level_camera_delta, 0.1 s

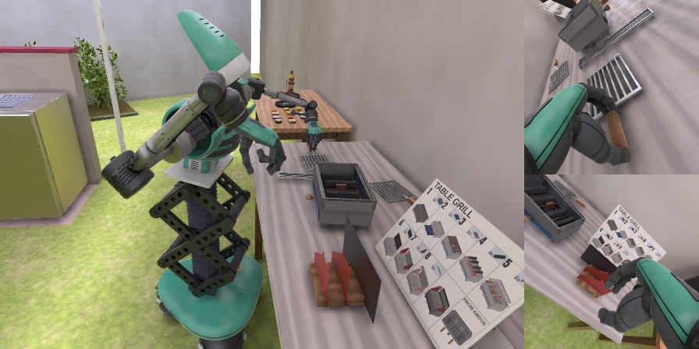R 4 343 705, 0 100 0, 98 0 18, 32, tips 15 23 124, 24 71 126, 6 71 125, -10 41 66, -21 40 60. L 276 671 1651, 1 100 -8, -13 8 99, 61, tips 14 0 125, 24 -75 125, 6 -76 125, -10 -41 58, -21 -39 53. Base. Camera 709, 1 45 89, 100 -2 0

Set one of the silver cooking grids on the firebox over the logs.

R500500500t500500500m500499500r500500500l500500500 L500481499499500500485t503457495i498521495m500519493r500500499l500499499 B500500500
